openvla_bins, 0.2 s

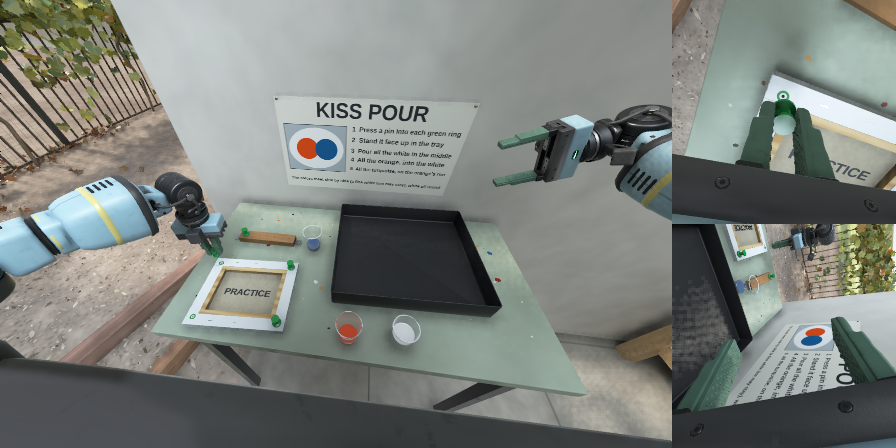R 348 -125 465, -94 20 28, -34 -69 -64, 80. L -350 75 646, 1 72 69, 100 -6 5, 17. Base. Head 6 44. Camera 580, 0 -72 -69

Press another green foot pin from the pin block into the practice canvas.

128 128 128 128 128 128 185 128 136 134 128 128 128 1 128 128 128 128 128
